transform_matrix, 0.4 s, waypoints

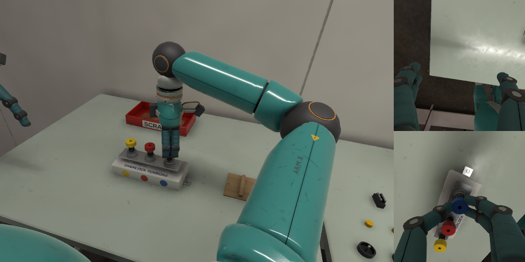R 500 -84 102, 0 1 -100, -95 -32 0, 17, tips 0 -18 144, 12 15 146, -12 15 145. L 431 319 180, 0 0 -100, 0 -100 0, 126, tips 0 75 145, 12 -74 147, -12 -74 147. Base. Camera 27 -205 482, 83 9 -55, 15 -99 6
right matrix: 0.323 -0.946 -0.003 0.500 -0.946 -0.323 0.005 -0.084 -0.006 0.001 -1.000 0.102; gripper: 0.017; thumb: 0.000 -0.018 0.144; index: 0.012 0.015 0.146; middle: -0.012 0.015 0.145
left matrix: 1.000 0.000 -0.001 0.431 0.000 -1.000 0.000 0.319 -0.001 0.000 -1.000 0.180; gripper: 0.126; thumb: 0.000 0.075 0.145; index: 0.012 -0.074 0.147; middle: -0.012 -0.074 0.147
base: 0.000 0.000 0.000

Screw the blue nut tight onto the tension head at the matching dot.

right matrix: -0.579 -0.815 -0.003 0.499 -0.815 0.579 0.005 -0.085 -0.003 0.005 -1.000 0.104; gripper: 0.002; thumb: 0.000 0.002 0.135; index: 0.012 -0.001 0.140; middle: -0.012 0.000 0.140
left matrix: 1.000 0.000 -0.001 0.430 0.000 -1.000 0.000 0.318 -0.001 0.000 -1.000 0.180
